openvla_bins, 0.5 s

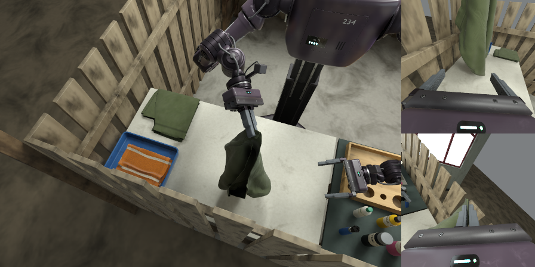R 140 -3 663, 23 96 -19, -78 6 -62, 4. L 456 168 900, -90 18 39, 1 -89 45, 110. Base. Camera 1211, -9 -45 -89

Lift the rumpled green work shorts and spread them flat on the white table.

127 119 127 112 70 144 13 128 128 128 128 128 128 254 128 128 128
